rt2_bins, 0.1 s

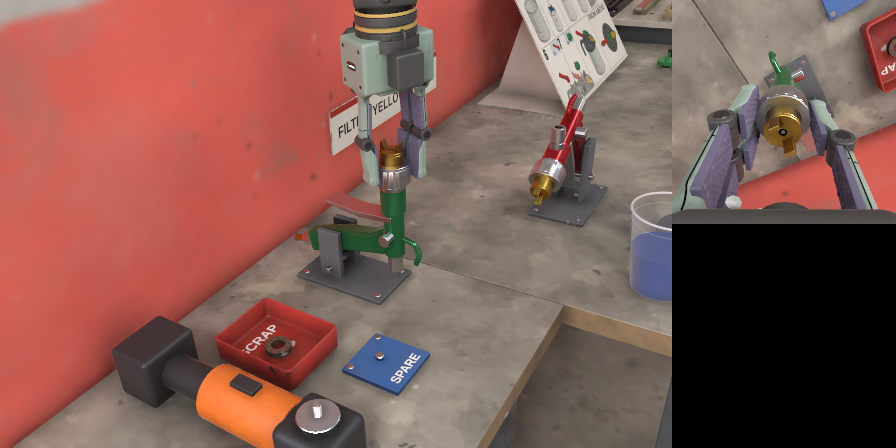R 781 123 177, 0 0 -100, 19 98 0, 40. Camera 263 567 498, 71 -49 -50, -61 -79 -8

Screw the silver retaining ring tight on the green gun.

0 128 127 128 128 128 86 183
